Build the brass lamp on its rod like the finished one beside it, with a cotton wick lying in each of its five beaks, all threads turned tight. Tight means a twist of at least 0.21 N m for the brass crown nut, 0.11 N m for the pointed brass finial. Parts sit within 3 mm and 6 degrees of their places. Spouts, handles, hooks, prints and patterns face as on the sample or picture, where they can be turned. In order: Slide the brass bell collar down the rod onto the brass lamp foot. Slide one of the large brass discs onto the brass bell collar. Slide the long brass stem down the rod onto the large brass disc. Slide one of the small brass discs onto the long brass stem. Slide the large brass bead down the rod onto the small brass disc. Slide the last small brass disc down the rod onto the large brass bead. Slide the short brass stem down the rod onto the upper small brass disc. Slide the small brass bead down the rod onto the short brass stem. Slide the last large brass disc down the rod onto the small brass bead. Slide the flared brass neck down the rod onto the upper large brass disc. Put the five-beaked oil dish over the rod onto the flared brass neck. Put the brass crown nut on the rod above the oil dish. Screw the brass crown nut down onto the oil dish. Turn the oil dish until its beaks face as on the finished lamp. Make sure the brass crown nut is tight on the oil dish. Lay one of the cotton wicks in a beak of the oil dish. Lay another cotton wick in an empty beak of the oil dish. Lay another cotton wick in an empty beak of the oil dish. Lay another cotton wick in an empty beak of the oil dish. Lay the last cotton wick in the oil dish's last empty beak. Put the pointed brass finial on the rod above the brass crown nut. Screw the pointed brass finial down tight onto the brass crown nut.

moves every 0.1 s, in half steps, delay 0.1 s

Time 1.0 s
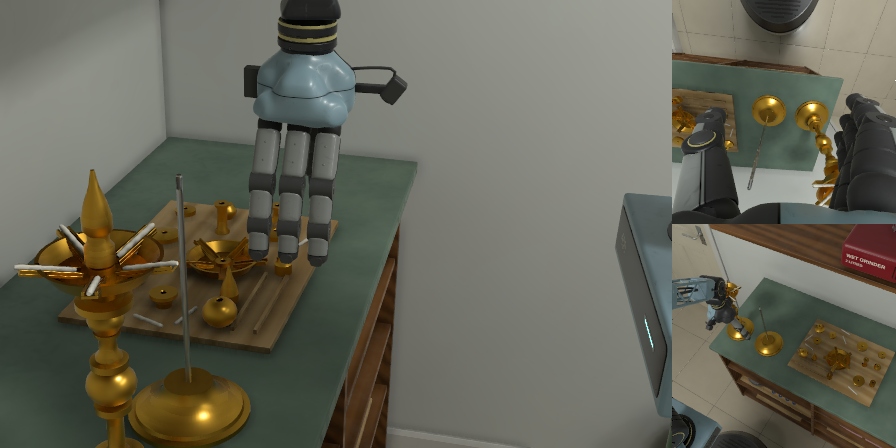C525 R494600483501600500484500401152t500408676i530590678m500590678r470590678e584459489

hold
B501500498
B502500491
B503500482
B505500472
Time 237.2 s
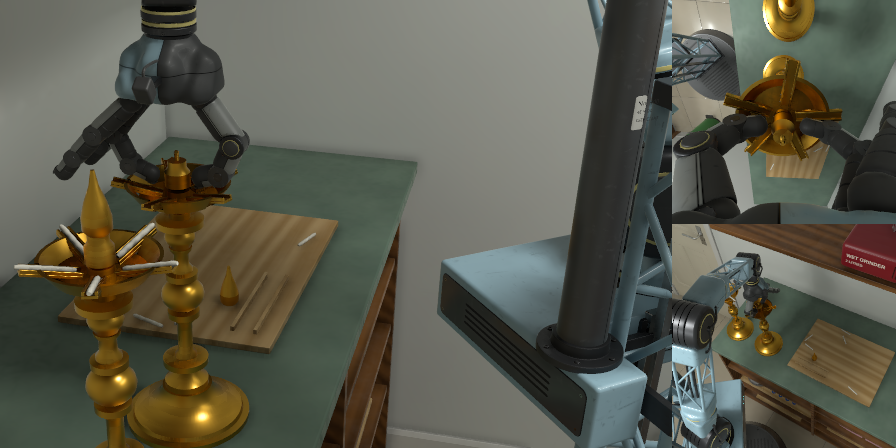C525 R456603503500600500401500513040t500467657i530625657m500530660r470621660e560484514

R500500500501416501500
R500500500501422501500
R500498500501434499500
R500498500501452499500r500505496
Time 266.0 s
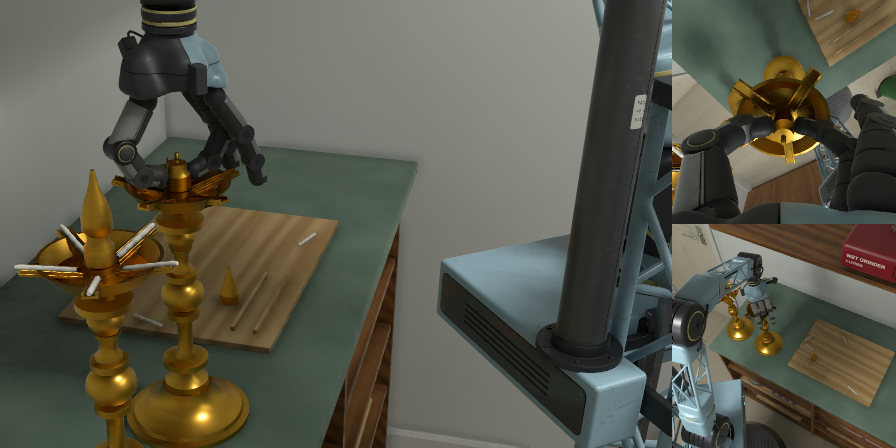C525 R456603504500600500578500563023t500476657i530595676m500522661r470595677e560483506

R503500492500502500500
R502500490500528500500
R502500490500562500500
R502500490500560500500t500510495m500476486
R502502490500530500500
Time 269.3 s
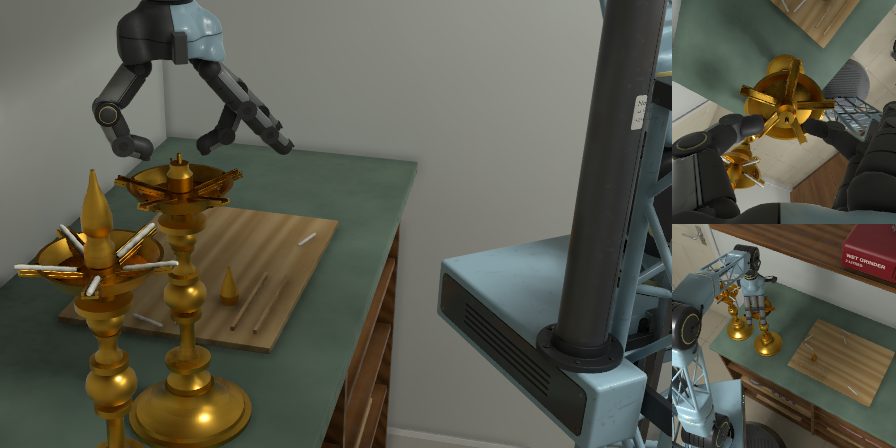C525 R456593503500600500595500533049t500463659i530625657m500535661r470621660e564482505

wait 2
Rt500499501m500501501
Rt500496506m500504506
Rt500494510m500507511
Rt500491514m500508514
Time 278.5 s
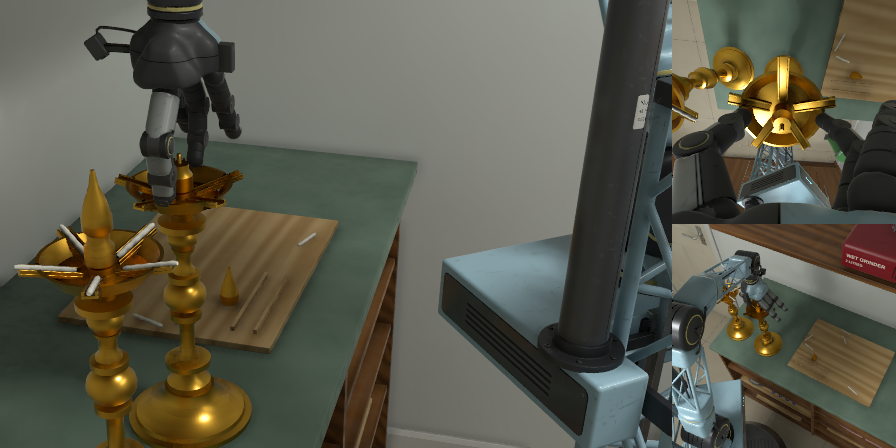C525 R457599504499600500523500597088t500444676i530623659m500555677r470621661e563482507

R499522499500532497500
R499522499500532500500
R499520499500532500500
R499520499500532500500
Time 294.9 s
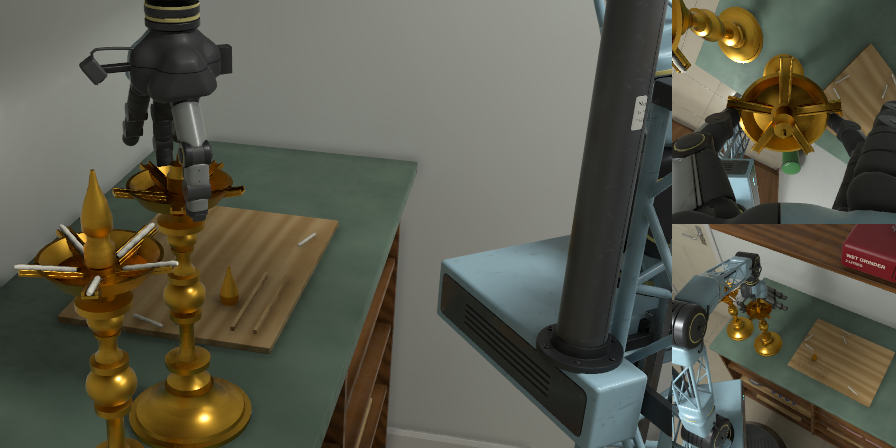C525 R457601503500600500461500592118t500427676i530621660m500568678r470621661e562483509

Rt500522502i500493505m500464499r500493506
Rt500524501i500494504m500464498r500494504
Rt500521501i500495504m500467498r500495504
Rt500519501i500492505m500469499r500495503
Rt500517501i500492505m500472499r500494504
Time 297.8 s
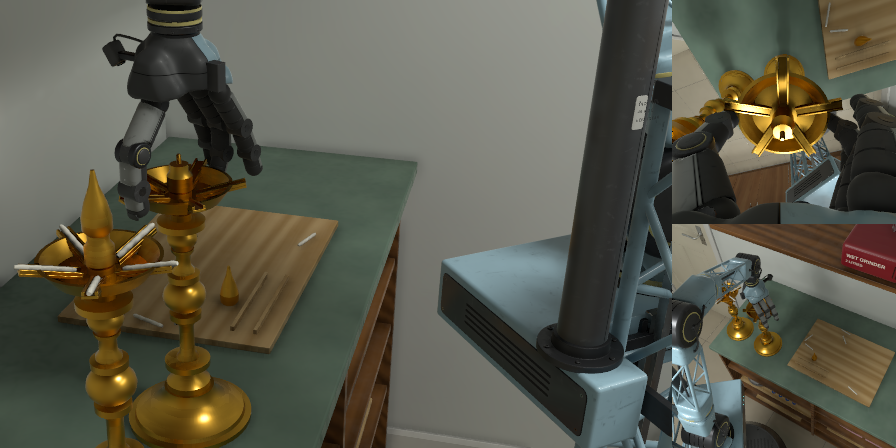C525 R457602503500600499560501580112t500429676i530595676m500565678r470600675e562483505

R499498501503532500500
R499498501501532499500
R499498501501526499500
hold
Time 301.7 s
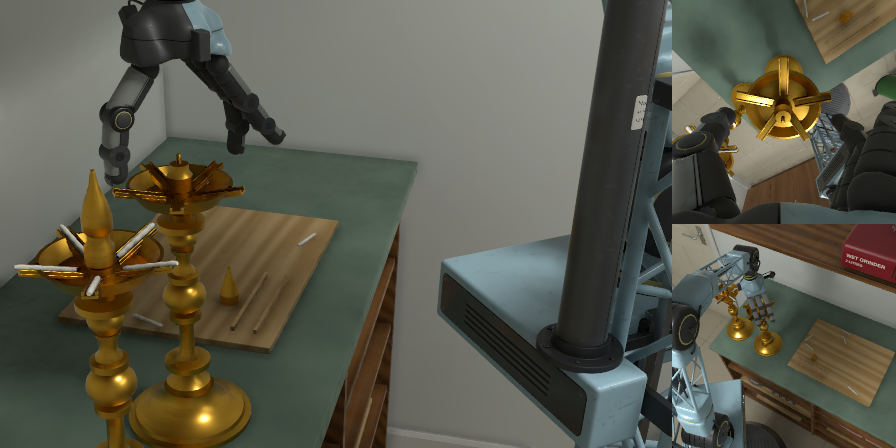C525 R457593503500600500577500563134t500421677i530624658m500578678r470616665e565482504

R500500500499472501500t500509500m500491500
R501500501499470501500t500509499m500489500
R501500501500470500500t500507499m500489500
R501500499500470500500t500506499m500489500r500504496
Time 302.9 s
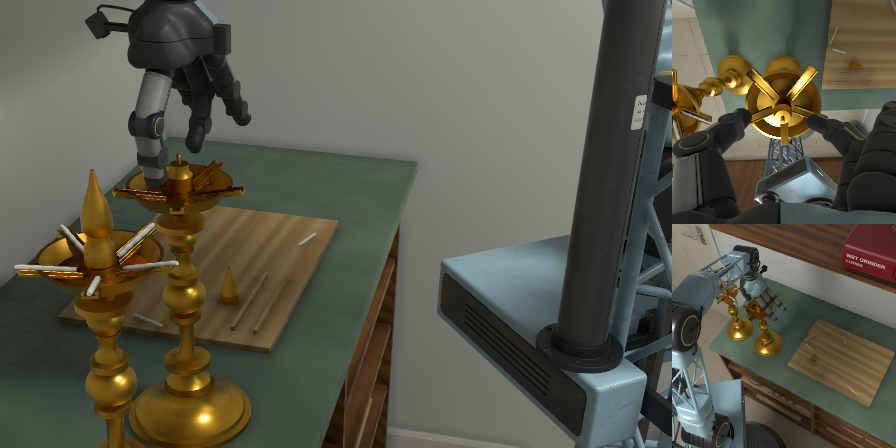C525 R457593503500600500525500597069t500445676i530624658m500538667r470620661e565482506

R500500500500470500500t500510492m500497495
R501498499500472500500t500511487m500497499
R501498499500472500500t500511484
R501500501500470500500t500510488
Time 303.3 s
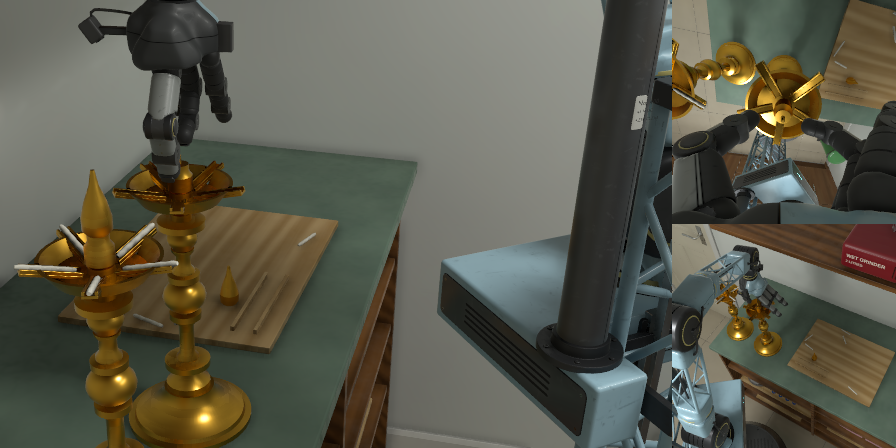C525 R457593503500600500506500600052t500457669i530624658m500532660r470620661e565482506

R500500503500470500500t500505498i500500499m500497499
R501500501500472500500t500502504i500498502m500489496r500502498
R501500499500472500500t500496502i500501499m500499500r500505496
R500500500500472500500t500500498m500503501
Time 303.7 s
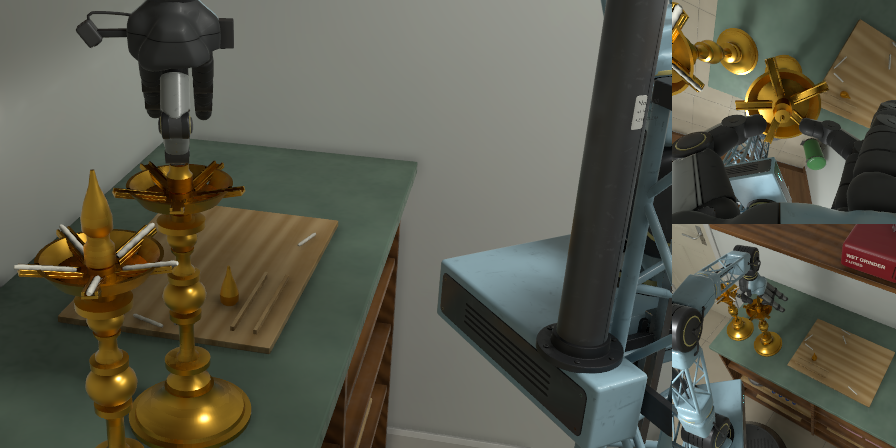C525 R457593503500600500481500598036t500466661i530621660m500525658r470619662e565482507

R500500500500470500500t500502497
R500500500500470500500m500503501
R500500500500472500500t500499499m500498499
R500498500500472500500t500502499i500503497m500501500r500502498
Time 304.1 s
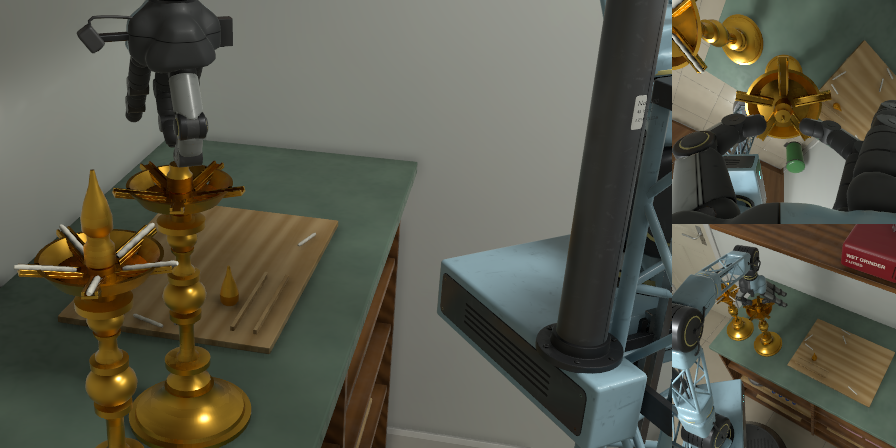C525 R457593503500600500460500592040t500466658i530622659m500530660r470623659e565482508

R501502501500478500500m500501500
R501508501500488500500
R500516500t500501500i500504496r500503497
R500520500i500504496
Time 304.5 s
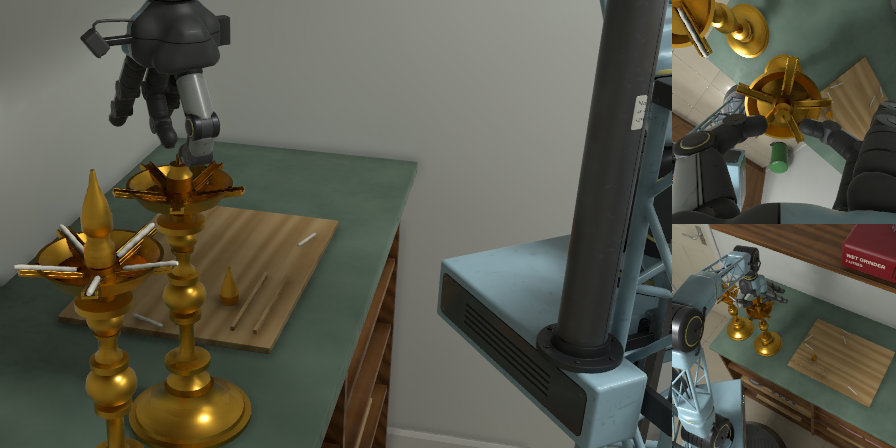C525 R457594503500600500448500586039t500468658i530622660m500530660r470622659e564482508

R500522500
R500522500i500504496
R500522500
R500522500
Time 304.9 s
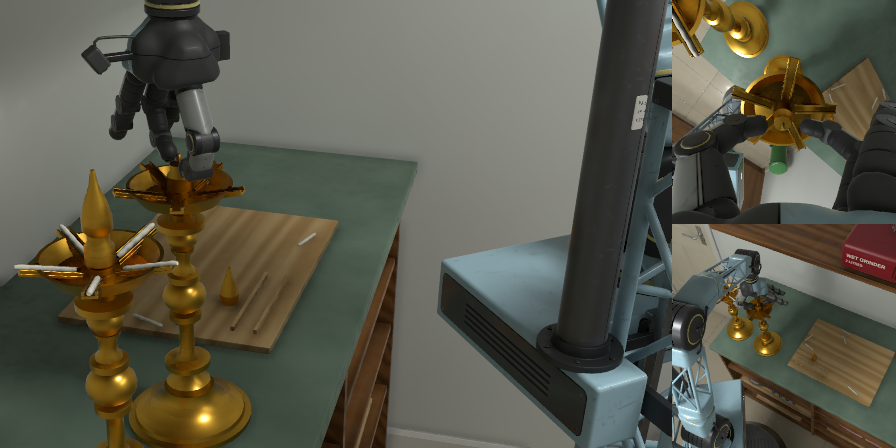C525 R457599503500600500449500586039t500468658i530622660m500530660r470622659e562483508

R501520501
R501518501
R500512500
hold
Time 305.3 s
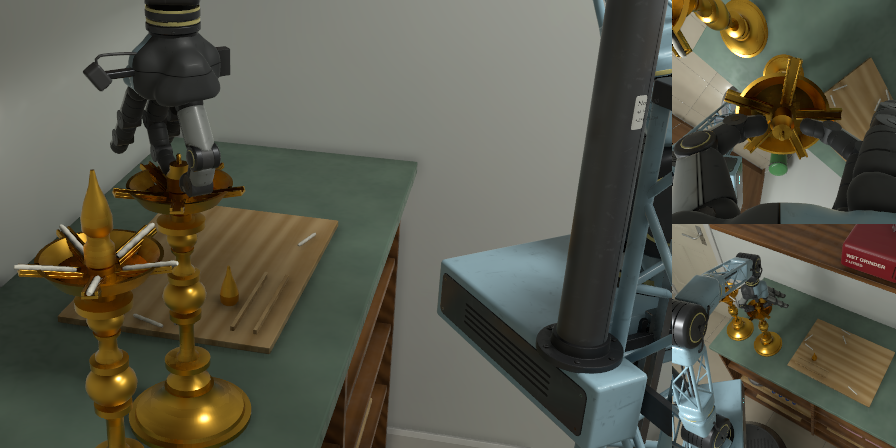C525 R457603503500600500449500586039t500468658i530622659m500530660r470622659e561483508

hold
hold
Rt500504500i500503497m500497500r500502498
Rt500505500m500495500
Rt500505500
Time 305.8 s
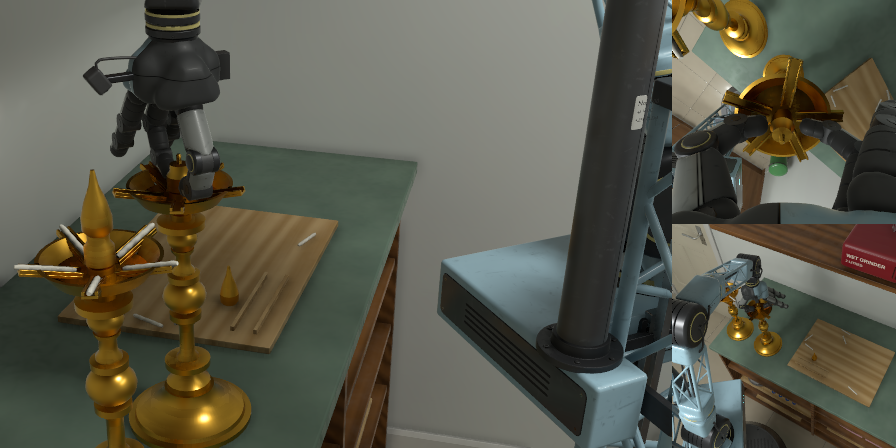C525 R457604503500600500449500586037t500469658i530622660m500529660r470622660e561483508

Rt500504500m500495500r500503497
Rt500498500m500495500
Rm500495500
Rm500495500
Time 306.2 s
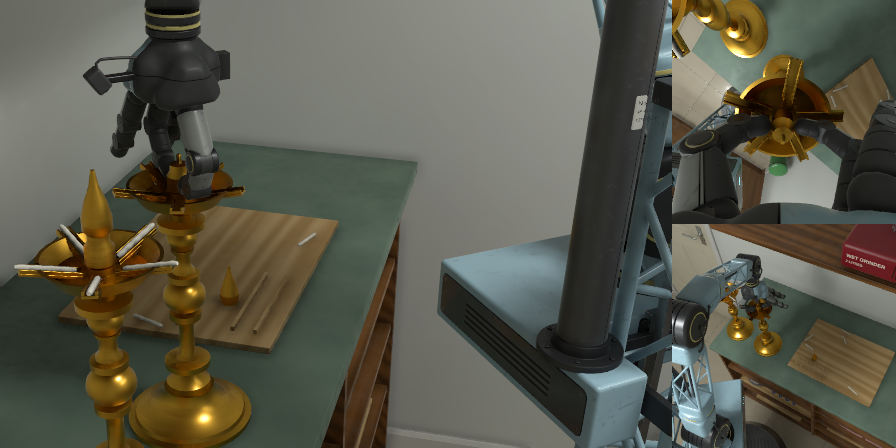C525 R457603503500600500449500586029t500471658i530621660m500523660r470621660e561483508

Rt500503499i500503497m500497499
Rt500509496i500500499m500489494r500501499
Rt500514494i500497503m500482489r500497503
Rt500514494i500494505m500480489r500493505
Rt500514494i500494505m500479489r500492506
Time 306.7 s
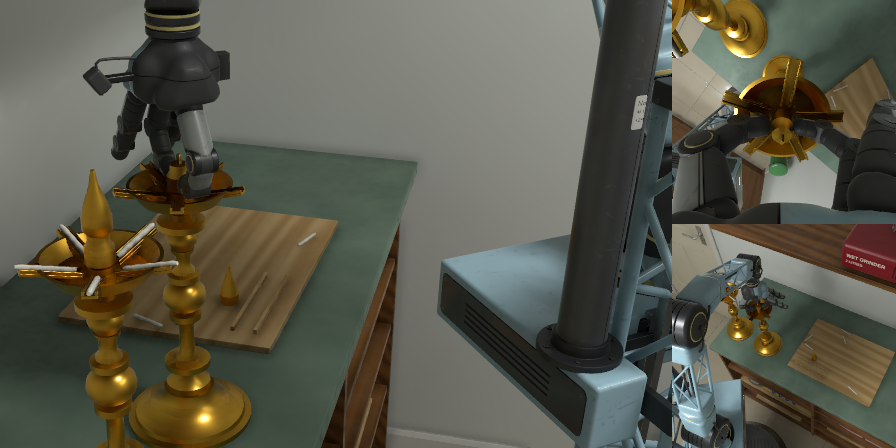C525 R457604503500600500449500586024t500473657i530618663m500520659r470619662e561483508

R500498500501506501500i500493505r500492506
R500498500500514500500i500494504r500492505
R501498501500516500500i500496503
Ri500495503m500478489r500497502
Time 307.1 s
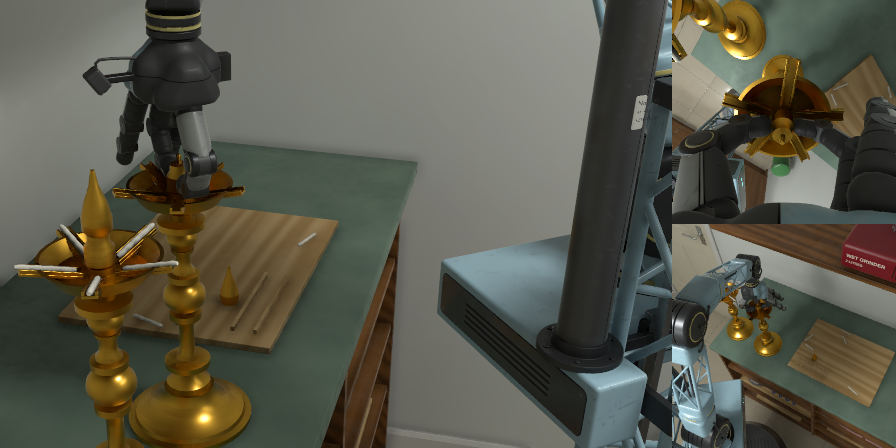C525 R457604503500600500454500589023t500474657i530610669m500520659r470608670e561483508

Rr500494503
R500498500i500498501
Ri500497501r500496502
R500498500500516500500i500496502r500496502
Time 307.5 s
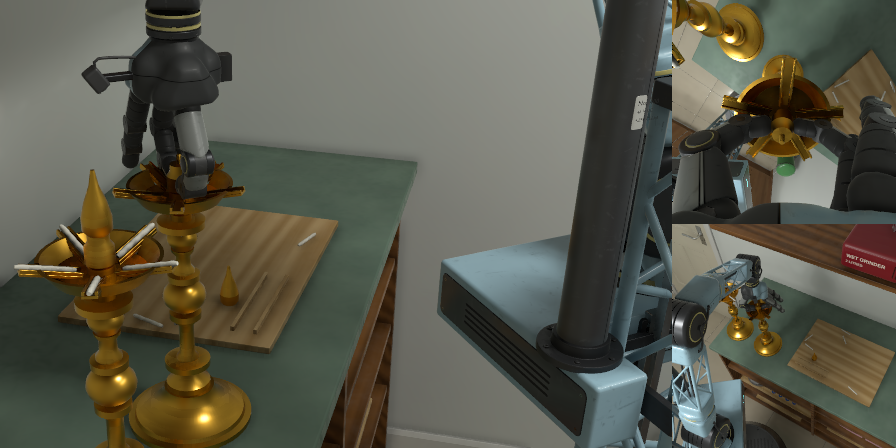C525 R457604503500600500456500590023t500474657i530606671m500520659r470601674e561483508

R500498500500542500500i500496502r500496502
R500498500500546500500i500495503
R500498500499526499500
Rr500497501
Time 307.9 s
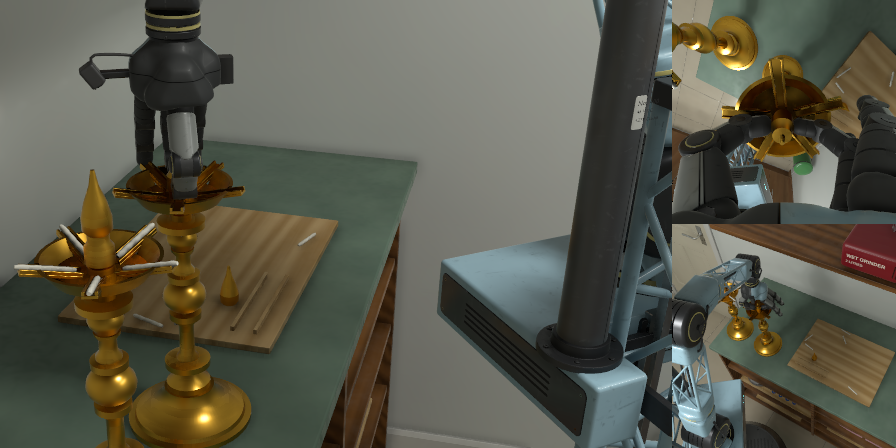C525 R457604503499600501476499597023t500474658i530601674m500520660r470598675e561483507

R504500501500502500500
hold
hold
R504500501499524499500
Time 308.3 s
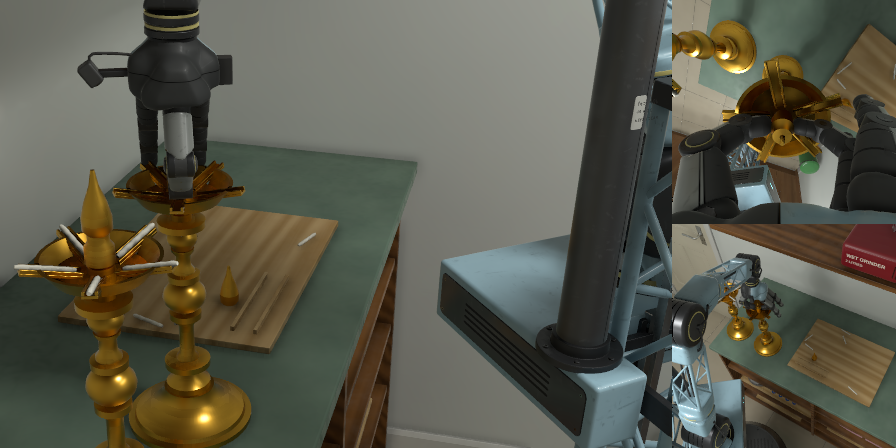C525 R457604503500600501479499598023t500474658i530598675m500520660r470595676e561483507

R503500500500544500500
R504500501499534501500
R506498500
hold
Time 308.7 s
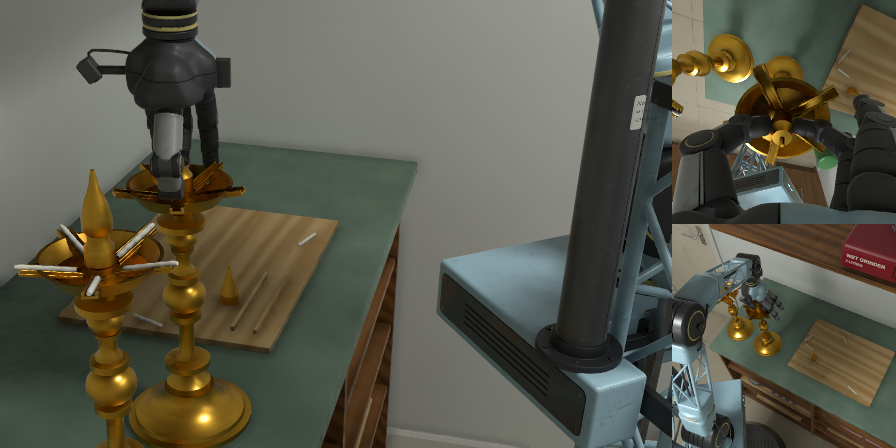C525 R456604503500600500500500600023t500474658i530598675m500520659r470595676e561483507

hold
R506498500500536500500e500500489
R506498500500564500500
R503498500500550500500
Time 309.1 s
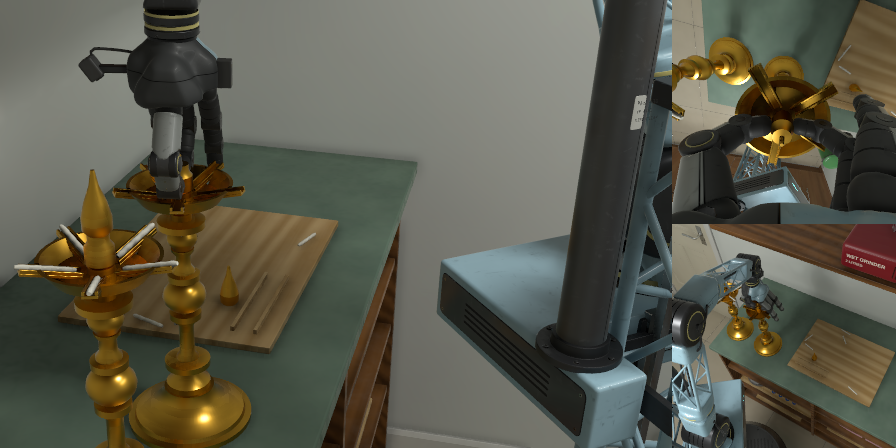C525 R457604503500600500517500599023t500474658i530598675m500520660r470595676e561483505

hold
hold
hold
R506500497499536501500
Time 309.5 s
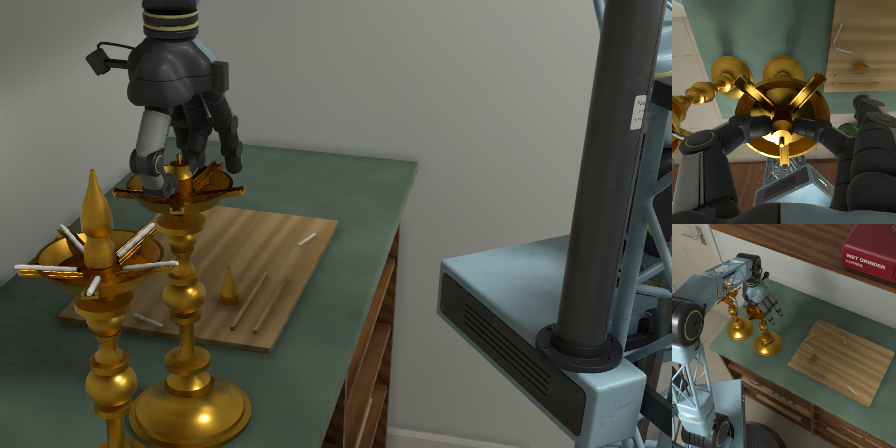C525 R456604504500600501531499595023t500474658i530598675m500520660r470595676e561483505

R506500497499566501500
R506500497499552501500
hold
hold
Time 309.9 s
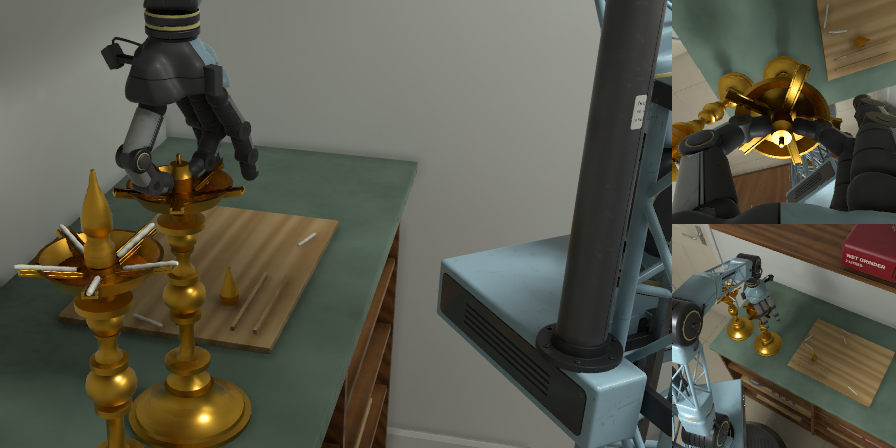C525 R457604504500600500559500581023t500474658i530598675m500520660r470595676e561483504

hold
R503500494499534499500
R503500494499564499500
R501498496499550501500
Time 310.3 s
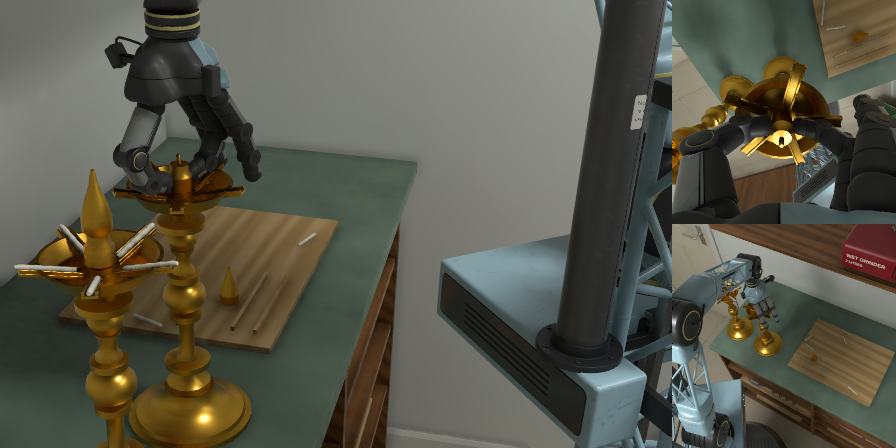C525 R457604504500600500566500575023t500474657i530598675m500520660r470595676e561483504

R504498493499520501500
hold
hold
R503500492501502501500
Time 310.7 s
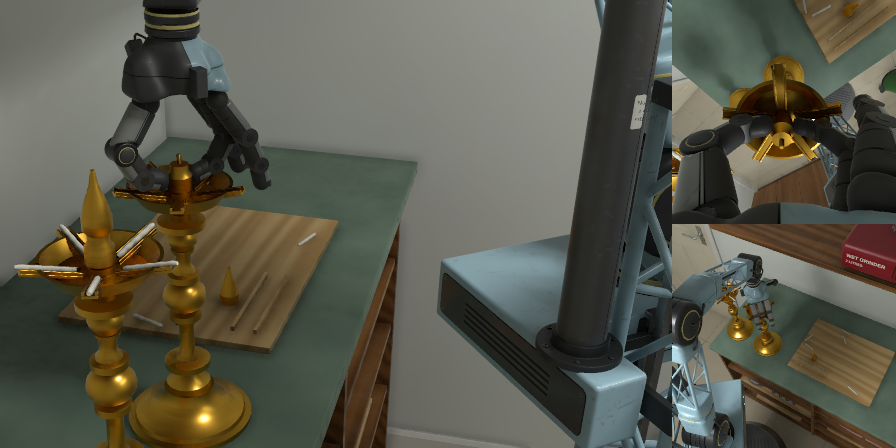C525 R457604504500600500581500558022t500474657i530598675m500520660r470595676e561483503

R503500492501512501500
R503500492500520500500
R502500493499516501500
hold
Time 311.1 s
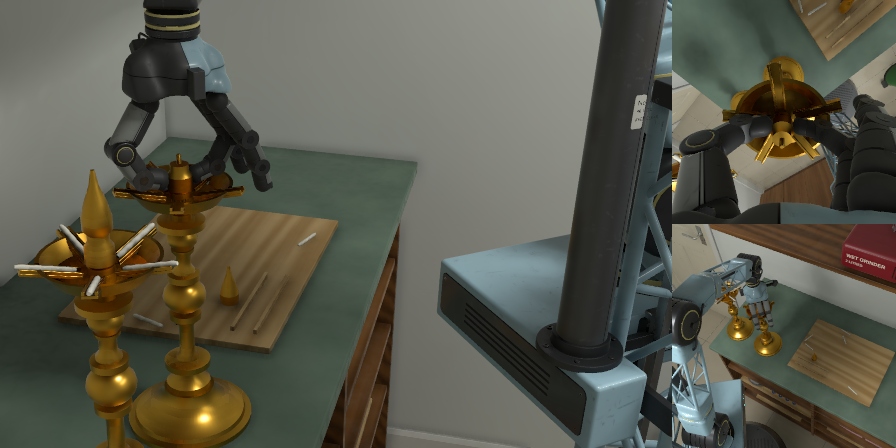C525 R457604504500600501586499551022t500474657i530598675m500520660r470595676e561483503

hold
R502498493500534500500
R502498493499564501500
R500500492499550501500
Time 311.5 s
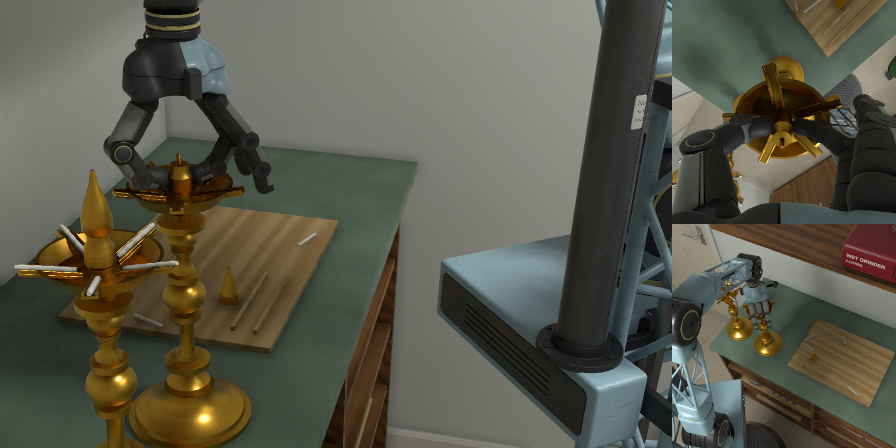C525 R457604504500600501594499535022t500475657i530598675m500520660r470595676e561483502

R500500492499520501500
hold
hold
Rt500506497m500488494
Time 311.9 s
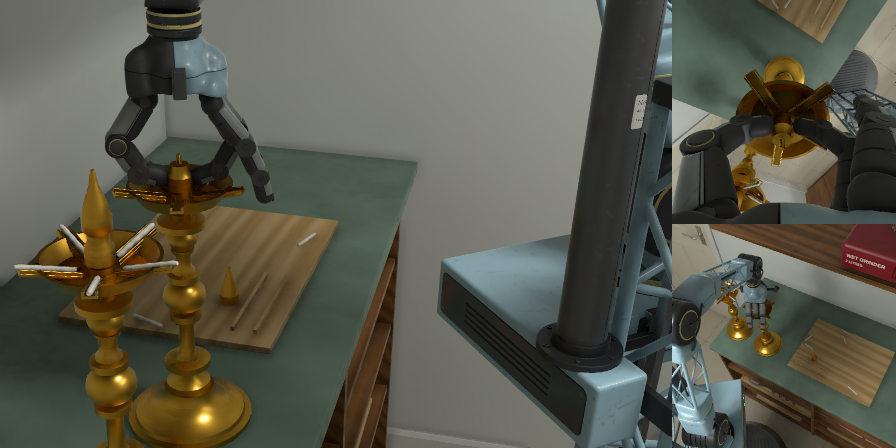C525 R457604505500600500598500520022t500475657i530598675m500520660r470595676e561483502

Rt500501500m500499500
R499498490t500499500m500501500
hold
Rt500498499m500499499
Rt500498500m500499499
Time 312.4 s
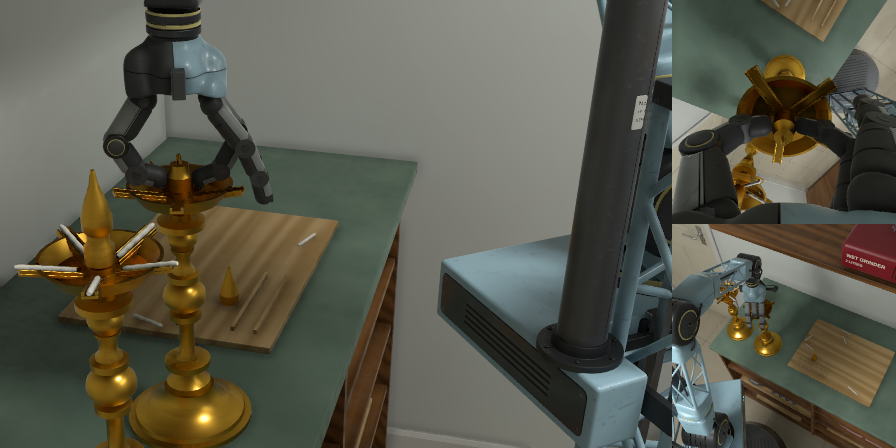C525 R457603503500600500598500520027t500473657i530598675m500523661r470595676e561483502

Rt500494500i500502499m500503499r500502499
Rt500492501i500514492m500508499r500515492
Rt500494501i500515491m500509499r500517491
Rt500498500i500513491m500506499r500516490
Ri500507495m500501500r500516489
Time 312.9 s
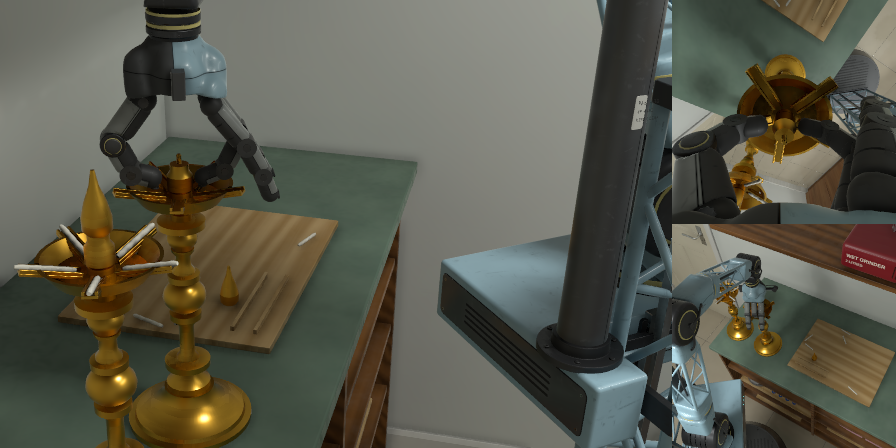C525 R457603503500600500598500521041t500467658i530611668m500531660r470609669e561483502

Rt500501500i500513489r500513490
Rr500509492
Ri500509492
Ri500508493r500504496
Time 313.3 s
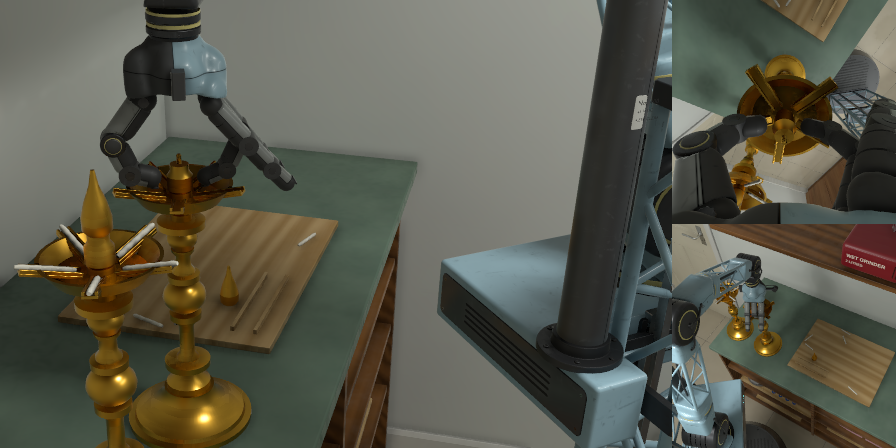C525 R457603503500600500598500521040t500467658i530619662m500531660r470621661e561483502

Ri500505496r500505496
Ri500505496
Rr500505496
R500494500r500502498
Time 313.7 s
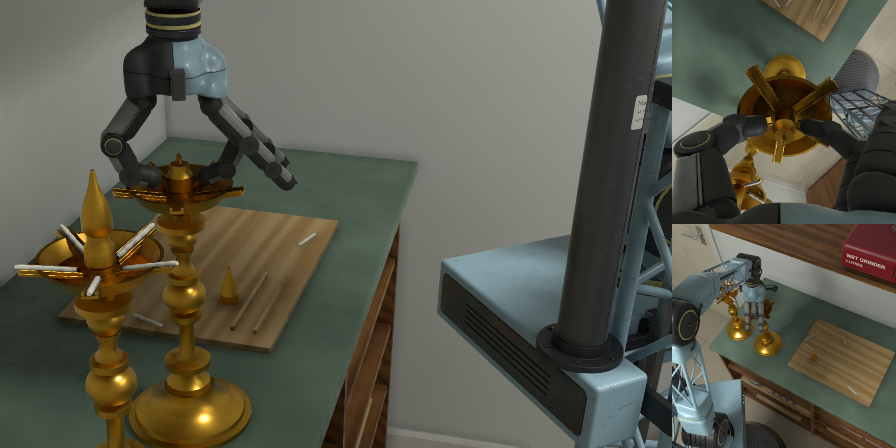C525 R457603503500600500598500521040t500467658i530624658m500531660r470623659e561483502

R500484500
R500468500i500502498
R503450500r500502498
R503446509500496500500
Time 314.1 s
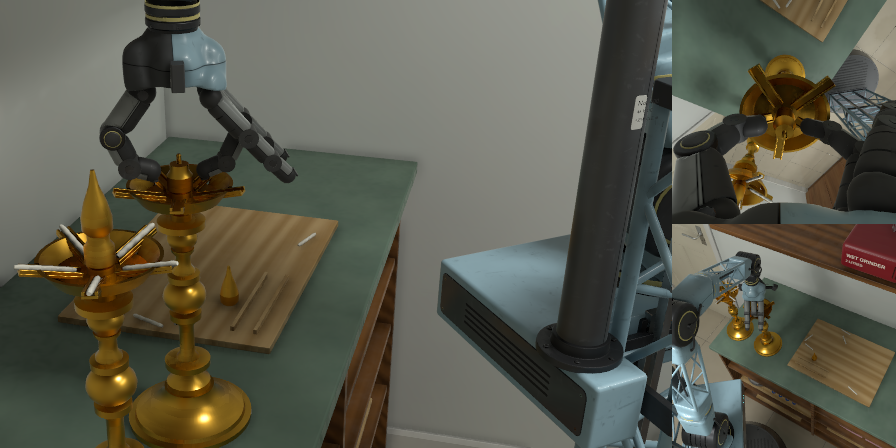C525 R457599503500600500598500521040t500467658i530623659m500531660r470623659e564482502

R502456523501492499500
R501480544501484499500
R503504564500474500500
R507520579500468500500
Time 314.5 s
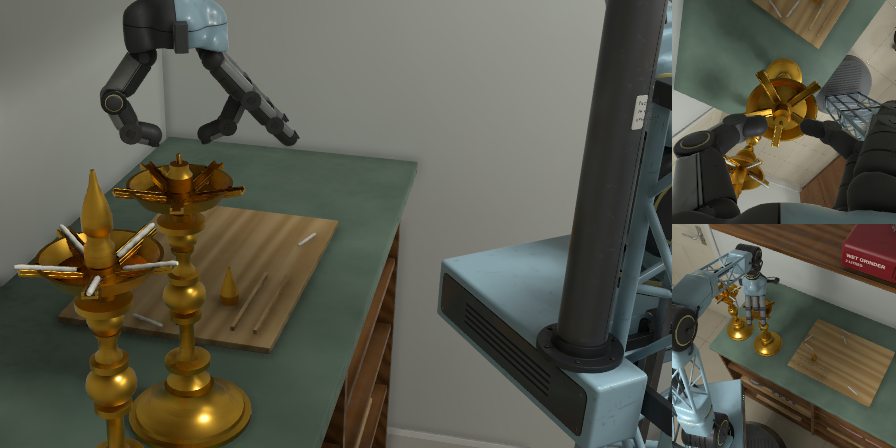C525 R457592510500600500596500529040t500467658i530623659m500531660r470623659e566482505

R504528585500464500500
R502534582500464500500
R499542579500464500500
R499550576501464501500
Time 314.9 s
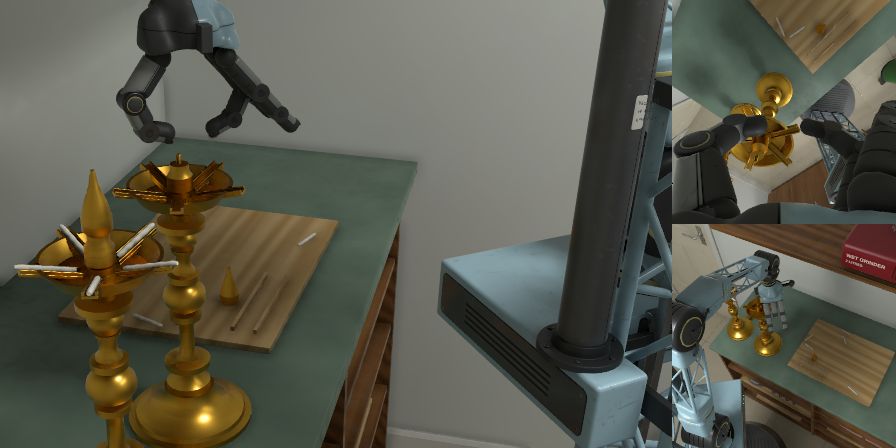C525 R458598527500600500585500553040t500467658i530623659m500531660r470623659e561483509

R498556572503464500500
R493560568503464500500
R492560566500464500500
R491560568500464500500e454520525
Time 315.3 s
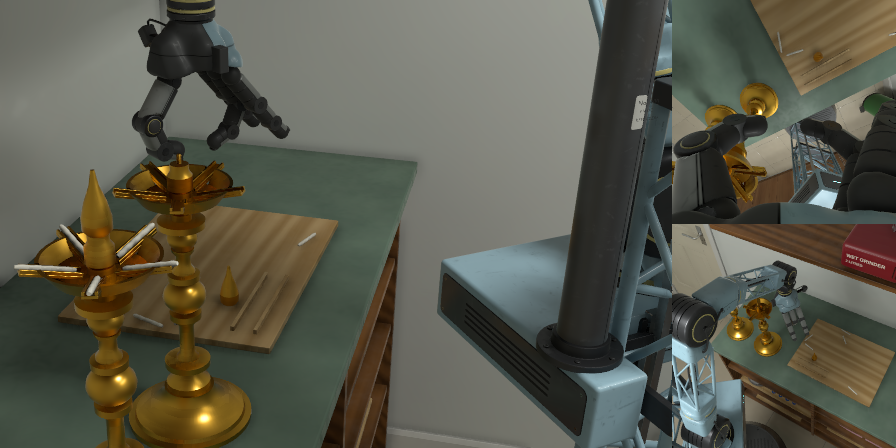C525 R457608540500600500570500572040t500467658i530623659m500531660r470623659e555485513

R486560566501466501500
R481560563501466501500
R476560562501464501500
R472560563501464501500
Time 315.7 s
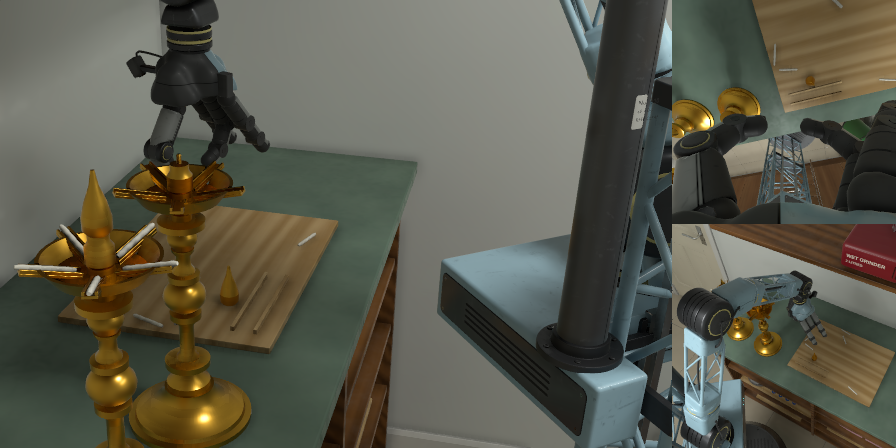C525 R454622554500600500548500588040t500467658i530623659m500531660r470623659e545491519

R469560560501464501500
R465558559501464501500
R465558559501464501500
R464558560501464501500
